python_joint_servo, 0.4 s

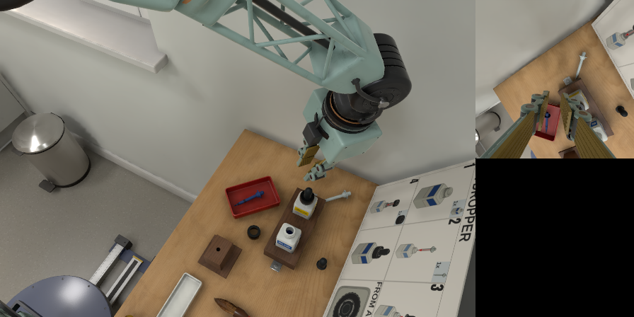R joints -45 60 72 13 55 167, 652 703 994, -19 6 -98, 75 -63 -19, 26. Torso joints 285. Camera 749 260 1689, -31 46 -83, 87 49 -4
arm.servo_j([-0.781, 1.042, 1.249, 0.222, 0.954, 2.908])
arm.gripper.move(0.026)
torso.move(0.285)

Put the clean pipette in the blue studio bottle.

arm.servo_j([-0.737, 1.132, 1.087, 0.292, 0.892, 2.902])
